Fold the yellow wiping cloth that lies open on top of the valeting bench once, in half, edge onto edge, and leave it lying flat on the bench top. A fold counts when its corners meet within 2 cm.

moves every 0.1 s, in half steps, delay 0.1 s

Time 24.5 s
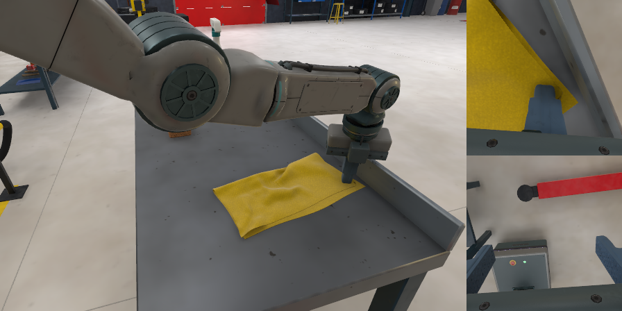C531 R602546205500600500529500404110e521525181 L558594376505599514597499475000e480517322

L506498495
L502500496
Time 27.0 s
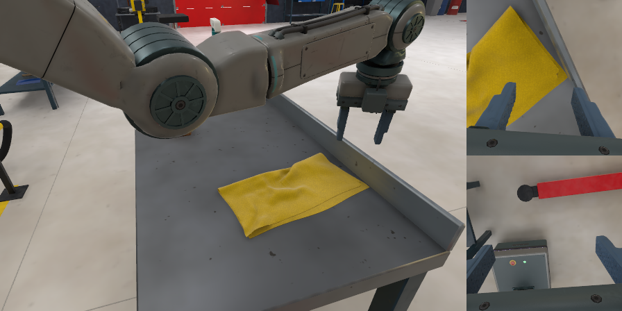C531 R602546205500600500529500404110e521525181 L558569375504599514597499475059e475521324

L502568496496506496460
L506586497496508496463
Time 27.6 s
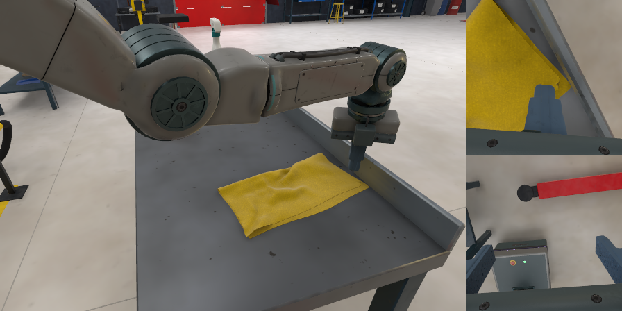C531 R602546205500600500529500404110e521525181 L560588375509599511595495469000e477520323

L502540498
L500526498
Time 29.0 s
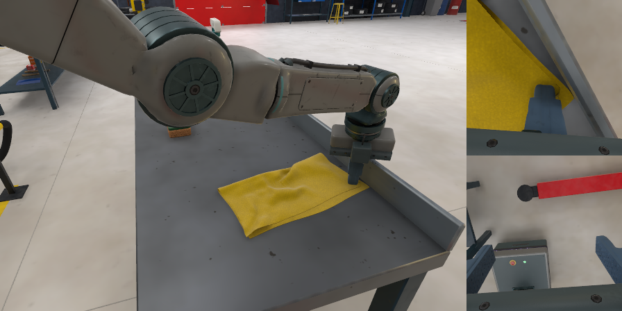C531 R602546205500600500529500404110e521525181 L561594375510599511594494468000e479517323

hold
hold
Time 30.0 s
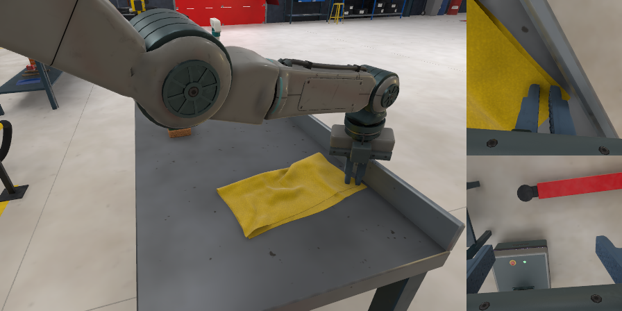C531 R602546205500600500529500404110e521525181 L560594375510599511594494468010e479517323

hold
L496496498500500500506
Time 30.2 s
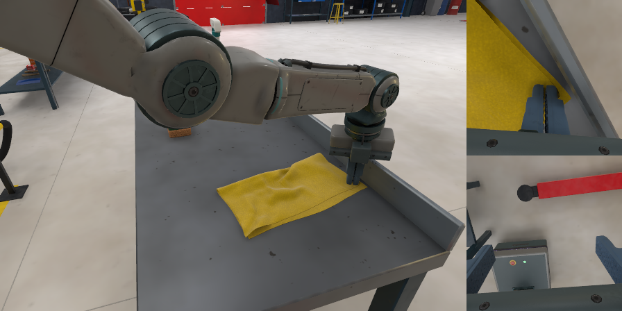C531 R602546205500600500529500404110e521525181 L560594375510599510594494468002e479517323

hold
L496496498500500500509
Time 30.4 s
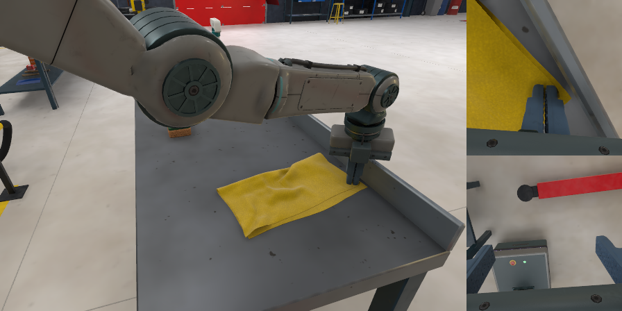C531 R602546205500600500529500404110e521525181 L560594375509599510594494468002e479517323

hold
hold
hold
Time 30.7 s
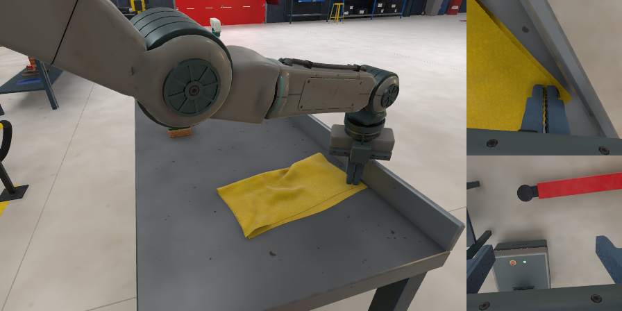C531 R602546205500600500529500404110e521525181 L560594375509599510594494468011e479517323

L496496496500500498506
hold
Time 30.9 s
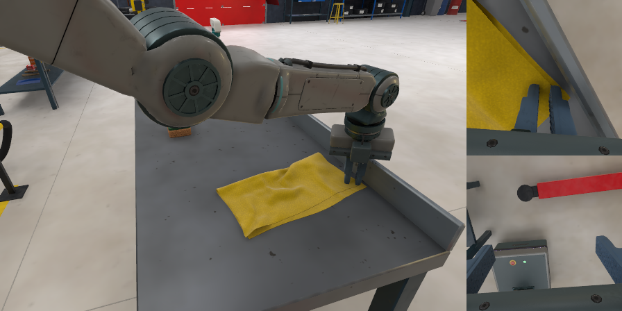C531 R602546205500600500529500404110e521525181 L560593375510599510594494468017e479517323

hold
hold
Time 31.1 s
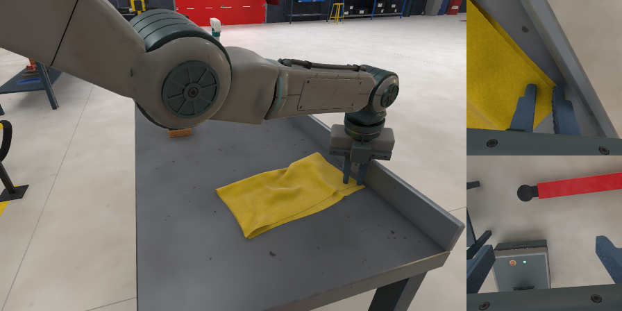C531 R602546205500600500529500404110e521525181 L560593375510599510594494468017e479518323

L498498498500500500506
hold
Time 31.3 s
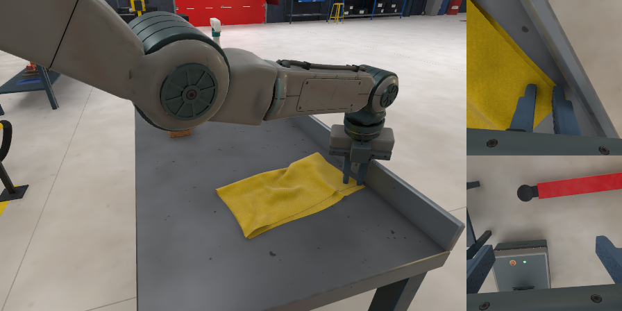C531 R602546205500600500529500404110e521525181 L560593375510599510594494468023e479518323

hold
hold
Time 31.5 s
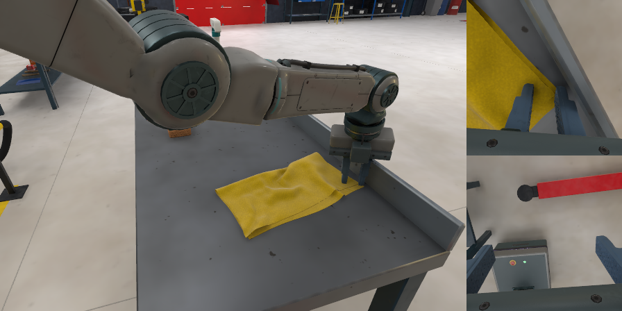C531 R602546205500600500529500404110e521525181 L560593375510599510594494468023e479517323

hold
hold
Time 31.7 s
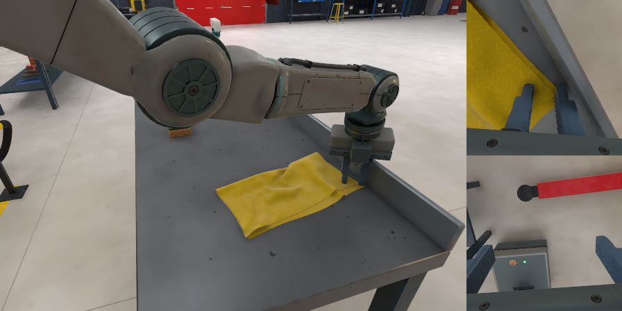C531 R602546205500600500529500404110e521525181 L560593375510599510594494468023e479517323

L496484498
L494466498
L494436498
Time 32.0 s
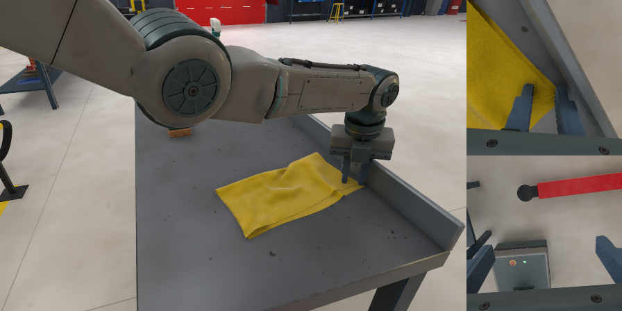C531 R602546205500600500529500404110e521525181 L560592375510599510594494468023e479518323

L492410499500500500516
L490392501
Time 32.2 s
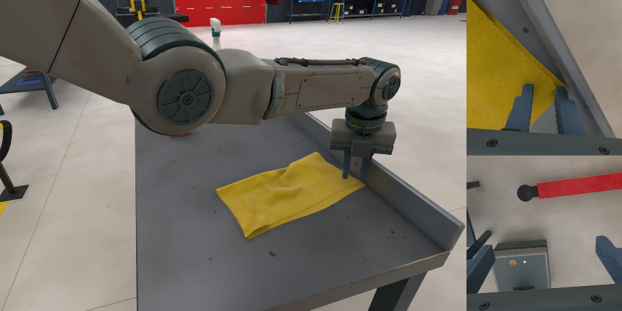C531 R602546205500600500529500404110e521525181 L560585375510599510594494468023e476520323

L490386505500500500536
L489392509
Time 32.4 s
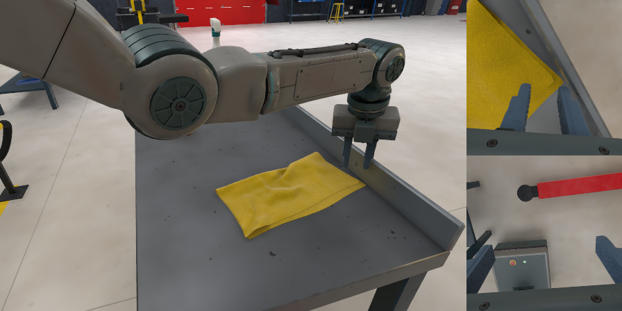C531 R602546205500600500529500404110e521525181 L559579375510599510594494468051e475521324

L495396512500500500520
L493416511
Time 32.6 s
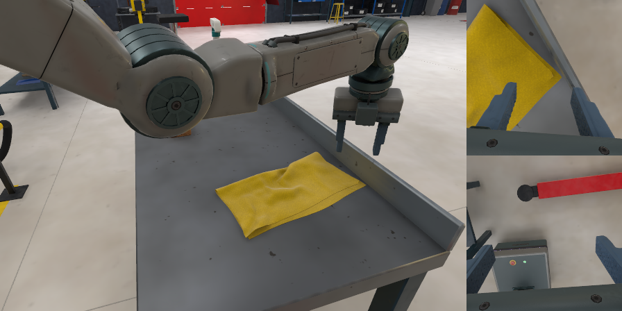C531 R602546205500600500529500404110e521525181 L559571376510599510594494468071e474521325

L495432510
L495454508
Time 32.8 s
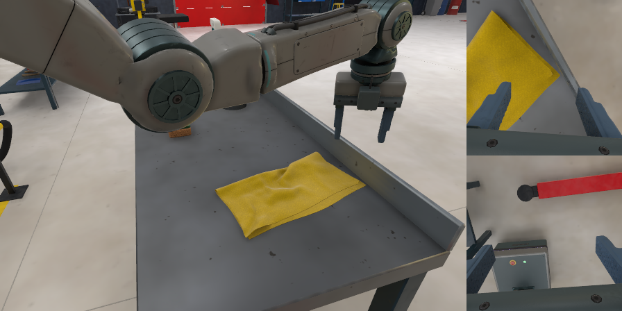C531 R602546205500600500529500404110e521525181 L559565377510599510594494468071e474519327

hold
hold
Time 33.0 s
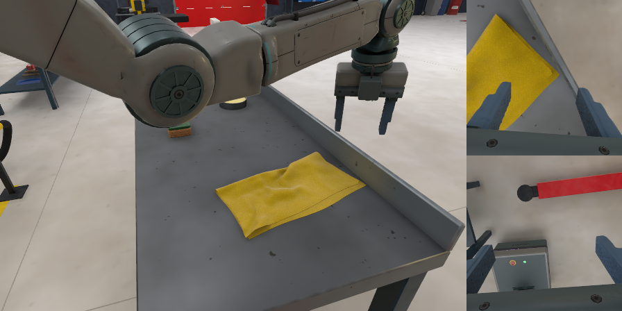C531 R602546205500600500529500404110e521525181 L559562378510599510594494468071e475519327

hold
hold
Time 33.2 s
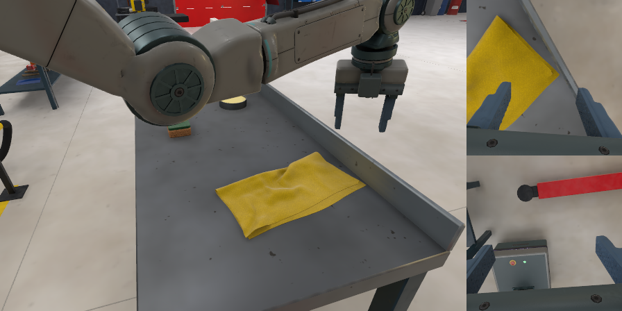C531 R602546205500600500529500404110e521525181 L559562378510599510594494468071e475519327

hold
hold
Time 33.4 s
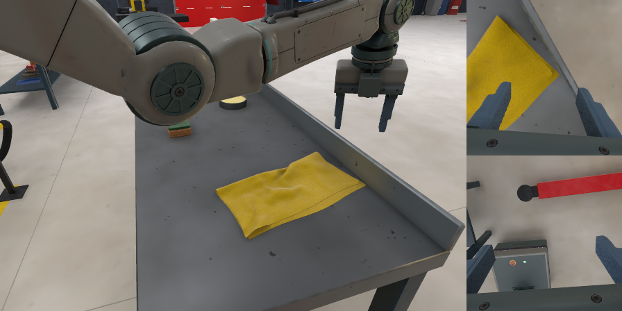C531 R602546205500600500529500404110e521525181 L559562378510599510594494468071e475519327

hold
hold
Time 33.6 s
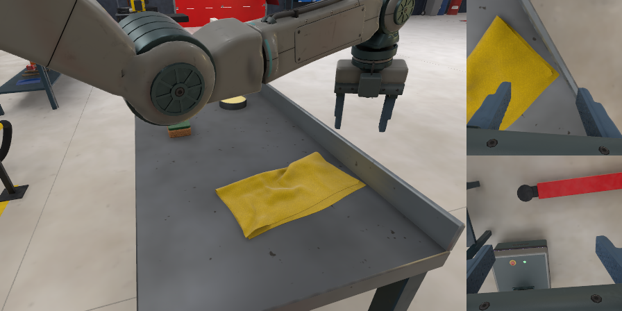C531 R602546205500600500529500404110e521525181 L559562378510599510594494468071e475519327

hold
hold
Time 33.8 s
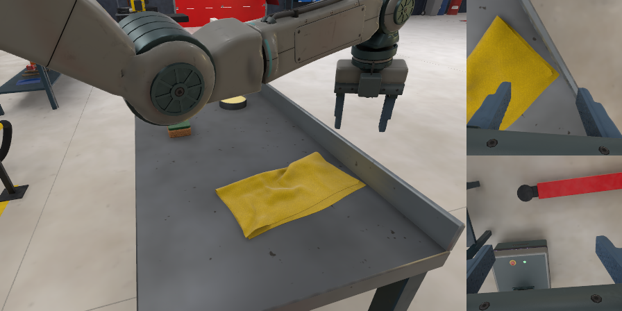C531 R602546205500600500529500404110e521525181 L559562378510599510594494468071e475519327

done
